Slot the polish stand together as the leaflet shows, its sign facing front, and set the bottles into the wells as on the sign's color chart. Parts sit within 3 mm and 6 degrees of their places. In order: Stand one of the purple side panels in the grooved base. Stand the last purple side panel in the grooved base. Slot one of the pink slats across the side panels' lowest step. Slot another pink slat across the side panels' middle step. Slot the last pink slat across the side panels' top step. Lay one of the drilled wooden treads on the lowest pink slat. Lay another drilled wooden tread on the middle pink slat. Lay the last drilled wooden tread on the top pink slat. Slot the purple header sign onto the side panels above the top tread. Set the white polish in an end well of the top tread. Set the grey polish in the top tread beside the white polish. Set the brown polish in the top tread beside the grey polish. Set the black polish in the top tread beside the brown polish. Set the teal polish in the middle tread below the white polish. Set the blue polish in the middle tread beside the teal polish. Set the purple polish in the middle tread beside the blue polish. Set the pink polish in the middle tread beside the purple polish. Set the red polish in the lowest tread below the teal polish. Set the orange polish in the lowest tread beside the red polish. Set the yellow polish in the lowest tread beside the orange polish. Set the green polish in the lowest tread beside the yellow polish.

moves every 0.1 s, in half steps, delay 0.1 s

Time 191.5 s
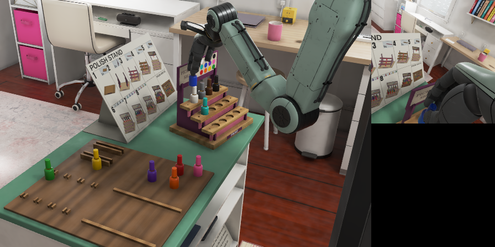C528 R515632595476597507506495600006t520543648i531567650m508569650r487552568e574624500

R562564536501512498500
R541576527501510498500
R524574515501508498500
R513566506t500510497
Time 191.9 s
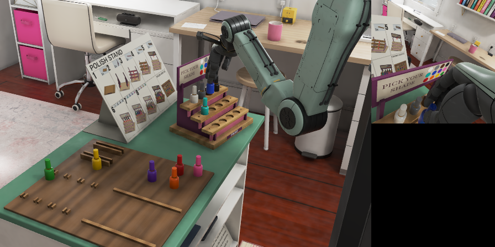C528 R526644602478597507513496599006t520543648i531567650m508569650r487552568e578624498

R506552502
R502538501
R500520500
R500508500
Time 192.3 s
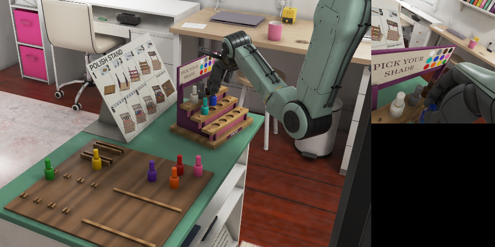C528 R528655603478597508515495599006t520543648i531567650m508569650r487552568e579625494

hold
hold
R498504499
R498508499499500504500
R498510499
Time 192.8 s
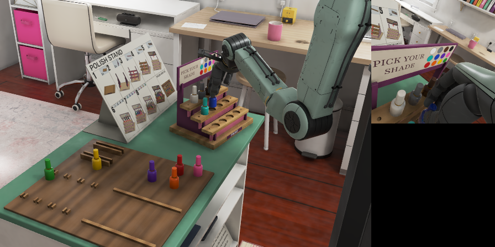C528 R528656603478597508515495599006t520543648i531567650m508569650r487552568e580625494

R500512500
R500512500
R500512500
R500512500
